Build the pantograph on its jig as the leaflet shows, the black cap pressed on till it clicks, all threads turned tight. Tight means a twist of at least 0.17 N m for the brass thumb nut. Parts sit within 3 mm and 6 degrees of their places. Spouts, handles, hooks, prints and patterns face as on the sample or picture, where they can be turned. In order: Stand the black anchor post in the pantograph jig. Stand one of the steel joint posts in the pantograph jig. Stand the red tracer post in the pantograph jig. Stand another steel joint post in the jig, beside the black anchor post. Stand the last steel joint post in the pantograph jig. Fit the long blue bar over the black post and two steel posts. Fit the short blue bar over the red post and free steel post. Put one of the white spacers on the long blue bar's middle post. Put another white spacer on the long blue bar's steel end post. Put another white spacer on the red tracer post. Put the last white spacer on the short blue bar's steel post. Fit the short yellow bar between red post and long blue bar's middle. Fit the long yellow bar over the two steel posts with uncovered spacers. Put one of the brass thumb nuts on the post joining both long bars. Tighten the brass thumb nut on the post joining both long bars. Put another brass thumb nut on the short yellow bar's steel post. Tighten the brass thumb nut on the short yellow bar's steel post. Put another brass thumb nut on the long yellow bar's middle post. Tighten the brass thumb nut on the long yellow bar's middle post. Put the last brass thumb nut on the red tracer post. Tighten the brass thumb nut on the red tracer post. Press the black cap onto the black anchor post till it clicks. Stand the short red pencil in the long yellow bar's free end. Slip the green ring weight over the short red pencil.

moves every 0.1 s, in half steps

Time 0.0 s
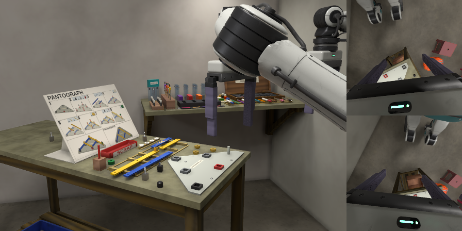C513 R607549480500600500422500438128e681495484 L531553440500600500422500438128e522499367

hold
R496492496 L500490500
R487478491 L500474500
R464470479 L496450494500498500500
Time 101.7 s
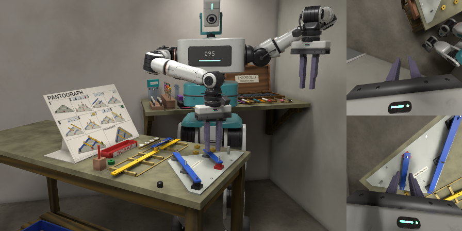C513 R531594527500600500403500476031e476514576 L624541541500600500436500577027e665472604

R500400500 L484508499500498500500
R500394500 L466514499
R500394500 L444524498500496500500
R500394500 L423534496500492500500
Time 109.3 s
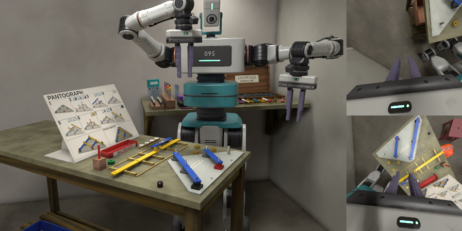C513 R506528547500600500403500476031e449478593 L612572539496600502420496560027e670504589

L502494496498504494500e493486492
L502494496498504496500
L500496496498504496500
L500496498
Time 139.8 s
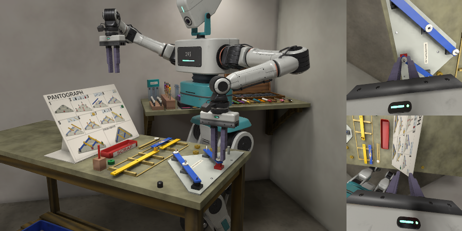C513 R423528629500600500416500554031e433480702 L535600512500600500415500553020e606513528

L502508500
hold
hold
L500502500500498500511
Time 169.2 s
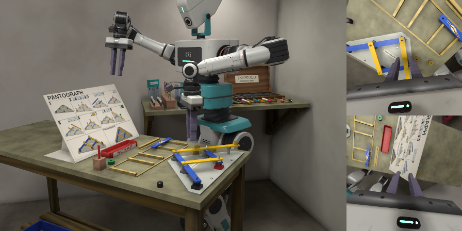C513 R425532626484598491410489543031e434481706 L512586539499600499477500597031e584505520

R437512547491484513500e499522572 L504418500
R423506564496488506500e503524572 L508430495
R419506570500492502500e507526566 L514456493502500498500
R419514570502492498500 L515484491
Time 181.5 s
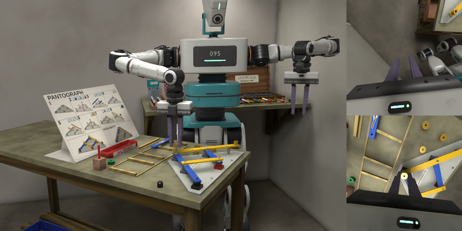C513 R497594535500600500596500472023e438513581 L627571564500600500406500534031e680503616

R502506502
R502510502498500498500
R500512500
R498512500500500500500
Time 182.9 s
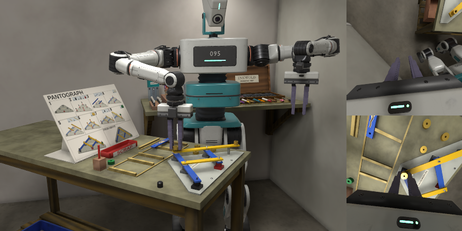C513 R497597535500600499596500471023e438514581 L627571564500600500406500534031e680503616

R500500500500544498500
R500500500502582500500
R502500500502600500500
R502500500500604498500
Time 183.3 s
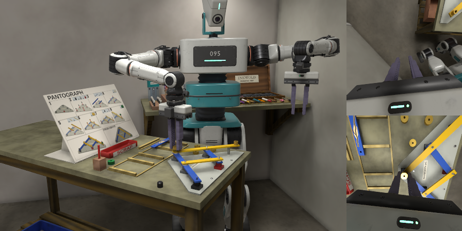C513 R497597535500600500569500428023e438515581 L627571563500600500406500534031e680503616

R500500500500604498500
R500500500502604498500e500500500
R502500500502606498500
R502500500500606500500
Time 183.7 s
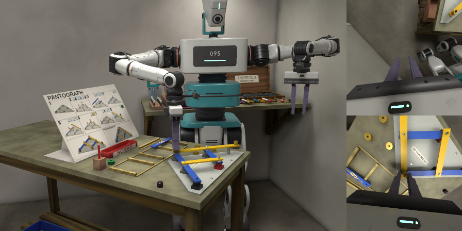C513 R497597535501600500508500400023e438516581 L627571563500600500406500534031e680502616

R502500500500604500500
R500500500500604498500
R500500500500604498500e500498500
R500500500500606498500
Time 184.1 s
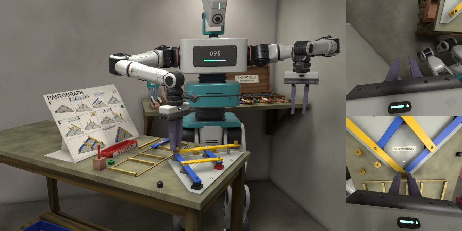C513 R497597535501600500428500431023e438516581 L627571564500600500406500534031e680502616

R500500500500606500500
R500500500502604500500
R500500500502604500500
R500500500500604500500
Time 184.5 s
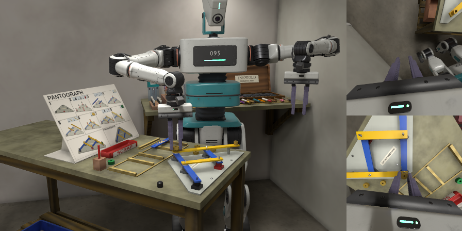C513 R497597535501600500400501503023e438517582 L627571564500600500406500534031e680502616

R500500500500604500500
R500500500500606498500e502498498
R500500500500606498500
R500500500502604500500
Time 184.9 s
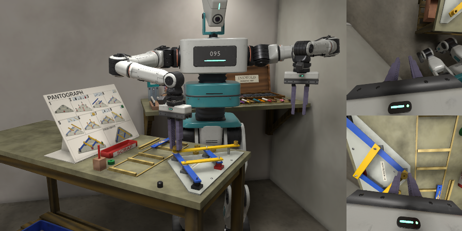C513 R497597535501600499432501573023e438517582 L627571564500600500406500534031e680503616

R500500500502604500500
R500500500500606500500
R500500500500606500500
R500500500502598500511
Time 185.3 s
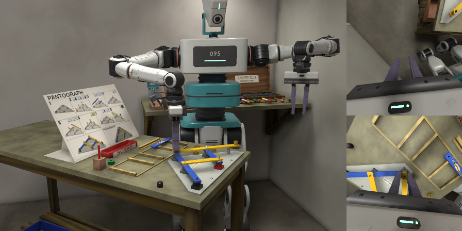C513 R497597535501600499494501600023e438519582 L627571564500600500406500534031e680503616

R500500500500560500500
R500500500500522500500
hold
hold
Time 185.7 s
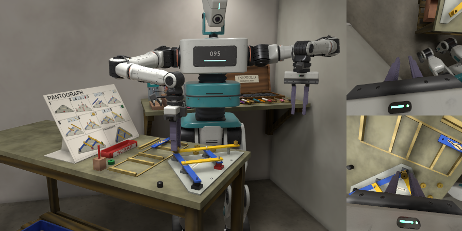C513 R497597535501600500531500595034e438520582 L627571564500600500406500534031e680503616

hold
hold
hold
R500500500500456500500e498488500
R500500500500412500500
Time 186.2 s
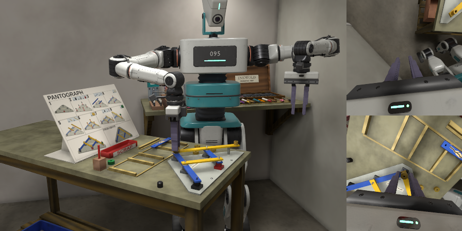C513 R497597535501600500509500600034e438519582 L627571564500600500406500534031e680503616

R502500500498396500500
R502500500498396500500
R500500500500396500500
R500500500500396500500
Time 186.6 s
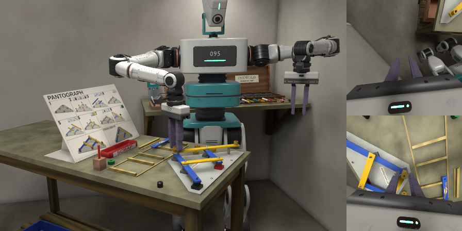C513 R497597535501600500436501577034e438518582 L627571564500600500406500534031e680503616

R500500500498396500500
R498500500498396500500
R498500500500396500500e502492498
R500500500500396500500
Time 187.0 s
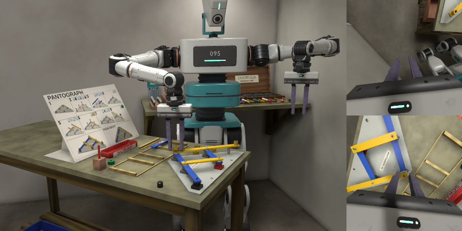C513 R497597535501600500400501509034e438517582 L627571563500600500406500534031e680502616

R502500500498396500500
R500500500498396500500
R498500500498396500500
R500500500500396500500
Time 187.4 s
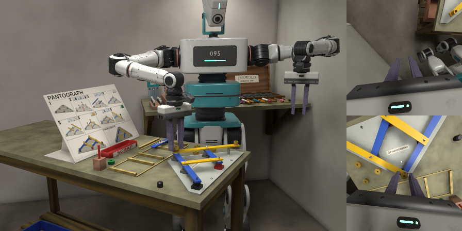C513 R497597535501600499423500436034e438517582 L627571564500600500406500534031e680502616

R500500500500396502500e502492498
R500500500498396500500
R500498500498396500500
R500500500500396500500
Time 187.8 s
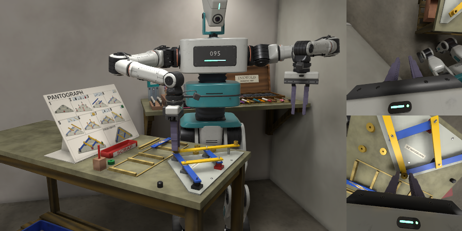C513 R497597535501600499491499400034e438516582 L627571564500600500406500534031e680502616

R502500500500396502500
R500500500500396502500
R500500500500396500500e502492498
R500500500500396500500
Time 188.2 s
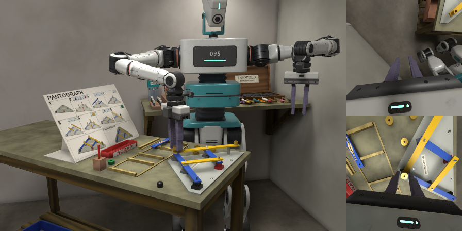C513 R497597535501600500564499423034e438515581 L627571564500600500406500534031e680503616

R500500500498396500500
R500500500498402500500
R500500500500440500500
R500500500500478500500
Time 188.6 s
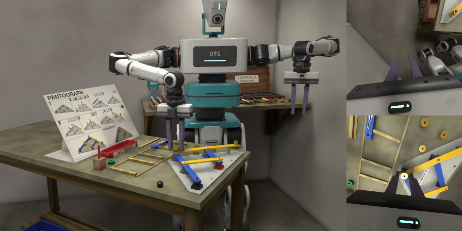C513 R497597535501600499595499469034e438515581 L627571564500600500406500534031e680503616

hold
R500500500500500500484
hold
hold
hold
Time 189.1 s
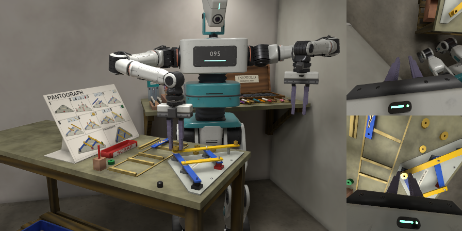C513 R497597535501600499595499470023e438515581 L627571564500600500406500534031e680503616

hold
hold
R500500500500508500500
R500500500500544500500
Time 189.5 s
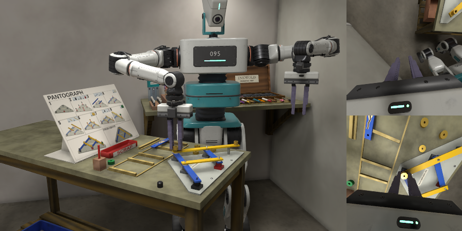C513 R497597535501600499595499467023e438515581 L627571564500600500406500534031e680503616

R500500500502582500500
R500500500502600500500e500498500
R500500500502602500500
R500500502500602500500
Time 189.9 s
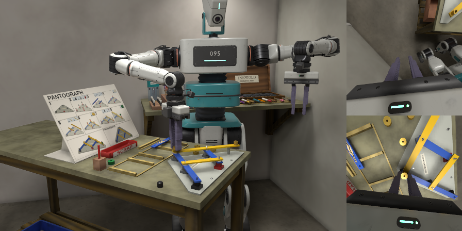C513 R497597535500600500544500410023e438515581 L627571564500600500406500534031e680502616

R500500502500602500500
R500500500502604498500
R500500500502604498500e500500500
R500500500500602500500
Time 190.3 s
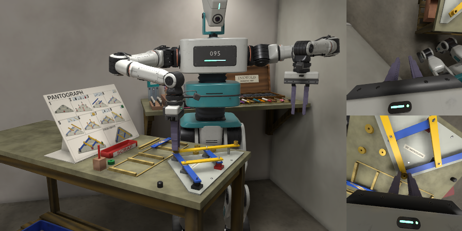C513 R497597535501600500478500402023e438516581 L627571564500600500406500534031e680502616

R500500502500602500500
R500500500502604498500
R500500500502604498500
R500500500502602500500
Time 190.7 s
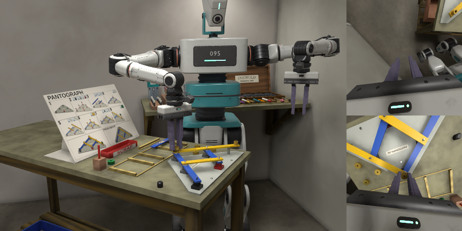C513 R497597535501600500411501454023e438517582 L627571564500600500406500534031e680502616

R502500502500602500500e500498500
R502500502500602500500
R500500500502602498500
R500500500502604498500
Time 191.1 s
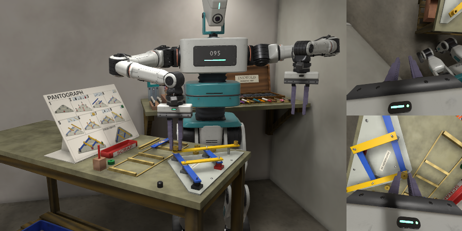C513 R497597535501600500404501529023e438517582 L627571564500600500406500534031e680502616

R502500500500604500500
R502500500500602500500e500502500
R502500500500602498500
R500500500500604498500
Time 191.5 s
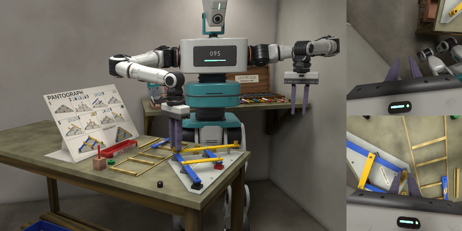C513 R497597535500600499444501583023e438518582 L627571564500600500406500534031e680502616

R500500500500604498500e500500500
R500500500502602498500
R502500500502596500511
R502500500500560500500
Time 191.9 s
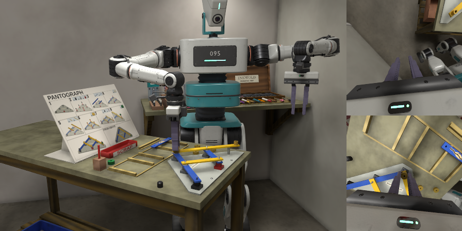C513 R497597535500600500522500598023e438519582 L627571563500600500406500534031e680502616

R500500500500522500500
R500500500
hold
hold
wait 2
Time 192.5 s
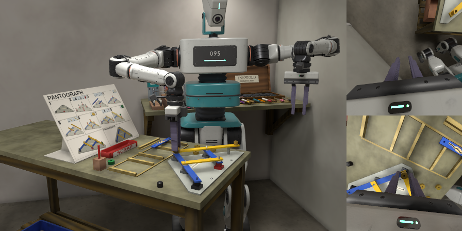C513 R497597535501600500525500597034e438519582 L627571564500600500406500534031e680502616

R500502500500456500500
R500500500498412500500
R500500500498396500500
R500500500500396500500e498488500
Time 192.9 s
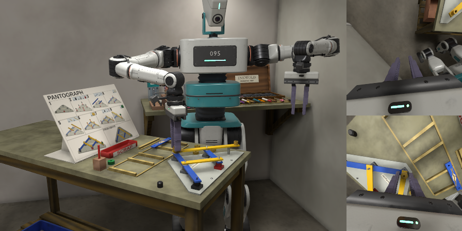C513 R497597535501600500465501594034e438519582 L627571564500600500406500534031e680502616

R500500500500396500500
R500498498498396500500
R500500500498396500500
R500500500500396500500
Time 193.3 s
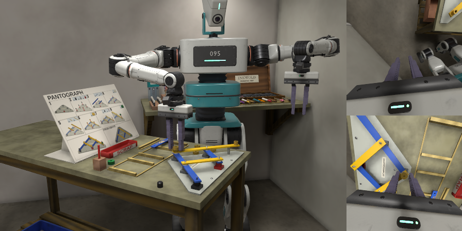C513 R497597535501600499409501541034e438517582 L627571564500600500406500534031e680502616

R500500500500396500500
R500500500498396500500
R500500500498396500500
R500500500500396502500e502492498
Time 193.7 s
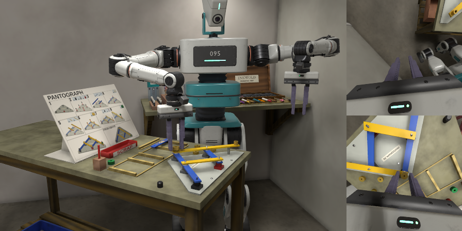C513 R497597535501600500406501465034e438517582 L627571564500600500406500534031e680502616

R500500500500396502500
R500500500498396500500
R500500500498396500500
R500500500500396500500
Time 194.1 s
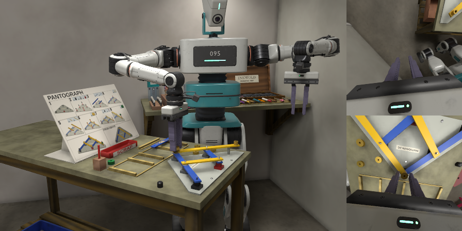C513 R497597535501600499458499409034e438516581 L627571564500600500406500534031e680502616

R500500500500396500500
R500500500500396500500e502492498
R500500500500396500500
R500500500500396500500
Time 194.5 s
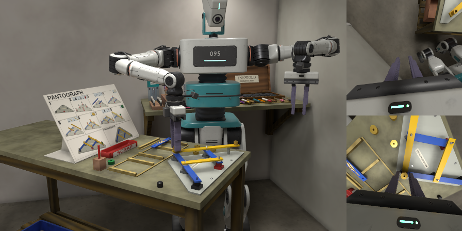C513 R497597535501600500535499406034e438515581 L627571564500600500406500534031e680503616

R500500500500396500500
R500500500498396500500
R500500500498396500500
R500500500500402502500
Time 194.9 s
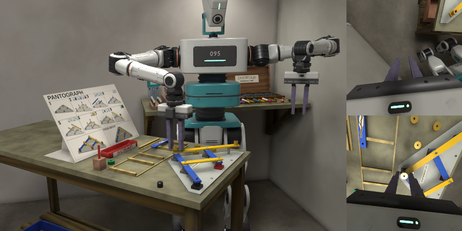C513 R497597535501600499586499450034e438516581 L627571564500600500406500534031e680503616

R500500500500438502500e502490498
hold
hold
R500500500500500500484
hold
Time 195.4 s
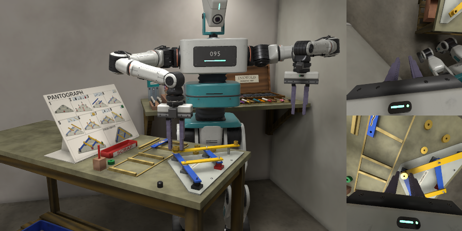C513 R497597535501600500597499475034e438514581 L627571564500600500406500534031e680503616

hold
hold
hold
hold
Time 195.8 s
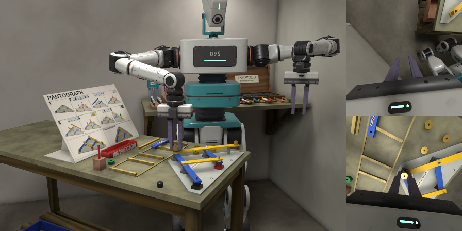C513 R497597535500600500597499475023e438514581 L627571564500600500406500534031e680503616

R500500500500508500500
R500500500500544500500
R500500500500582498500
R500500500500600498500
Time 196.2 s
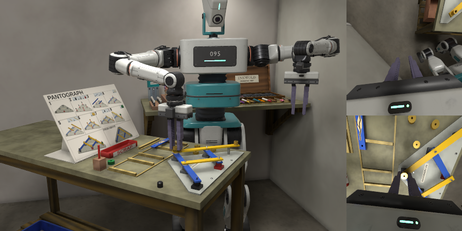C513 R497597535501600499578499438023e438515581 L627571564500600500406500534031e680503616

R500500500502604500500
R500500500502604500500
R500500500500604500500
R500500500500604498500e500498500
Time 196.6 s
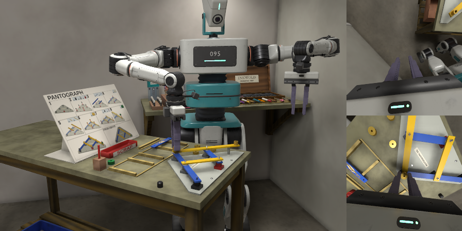C513 R497597535500600499512499401023e438516581 L627571564500600500406500534031e680503616

R500500500500604498500
R500500500500604498500
R500500500502604500500
R500500500502604500500
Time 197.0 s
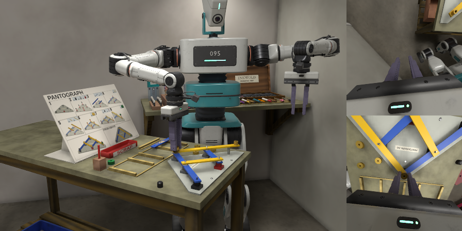C513 R497597535501600500438500421023e438516581 L627571564500600500406500534031e680502616

R500500500500604500500
R500500500500604500500
R500500500500604498500e500500500
R500500500500604498500
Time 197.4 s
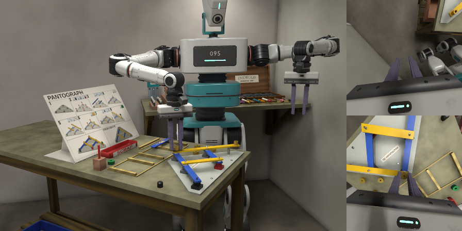C513 R497597535501600500401501488023e438517581 L627571564500600500406500534031e680502616

R502500500500604500500
R502500500502604500500
R502500500500604498500
R500500500500606498500e496496502
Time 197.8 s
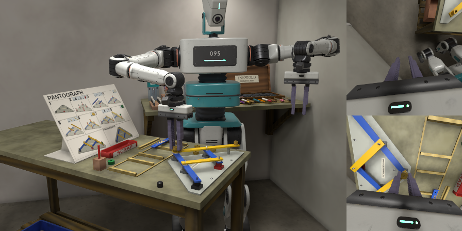C513 R497597535501600499421501562023e438518582 L627571564500600500406500534031e680502616

R500500500500604498500
R502500500502604500500
R502500500502604500500
R502500500500604500500
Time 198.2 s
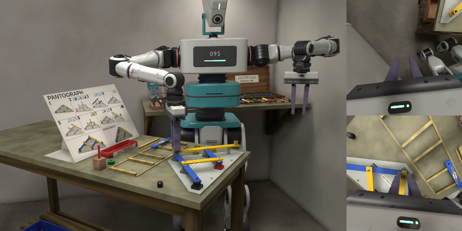C513 R497597535500600500488500599023e438518581 L627571564500600500406500534031e680503616

R500500500500598498511
R500500500500560498500
R500500500500522500500
hold
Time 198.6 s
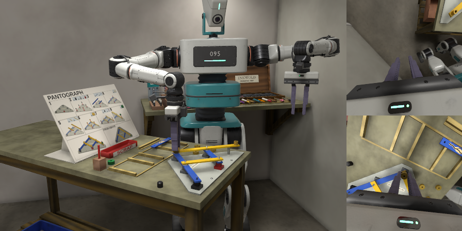C513 R497597535501600499525500597023e438519582 L627571564500600500406500534031e680503616

hold
hold
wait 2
R500500500500458500500
R500500500500414500500
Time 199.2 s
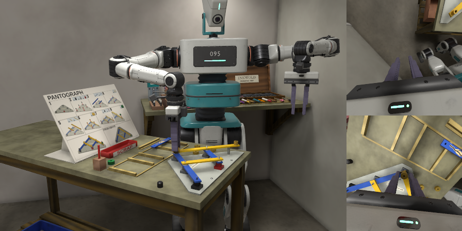C513 R497597535501600500513500599034e438519582 L627571564500600500406500534031e680503616

R500500500500400500500e502492498
R500500500500404500500
R500500500498426500500
R500500500498452500500
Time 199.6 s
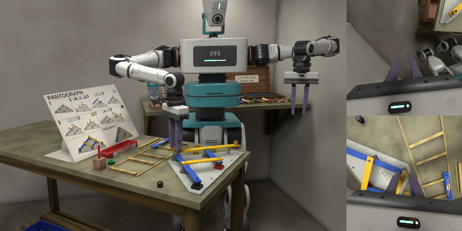C513 R497597535501600500448501585034e438518582 L627571564500600500406500534031e680502616

R500500500500466500500
R500500500500468500500
R500500500500466500500
R500500500500466500500
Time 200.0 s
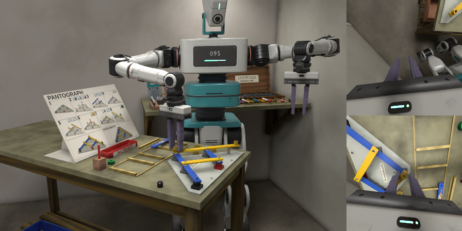C513 R497597535501600500427501569034e438518582 L627571564500600500406500534031e680502616

R500500500500468500500
R500500500500468500500
R500500500500468500500
R500500500500468500500
